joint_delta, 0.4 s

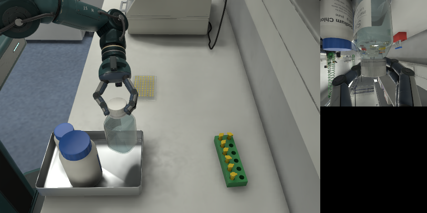R joints 91 -121 73 50 -56 93 40, 467 -116 198, 12 -89 -43, 99 13 0, 34, tips 0 -25 121, 10 25 123, -10 21 123. Torso joints 839. Camera 566 -572 689, 0 69 -72, 100 1 1

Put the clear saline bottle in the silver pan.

R416582593460542507568485t500524491i500482495m500480493
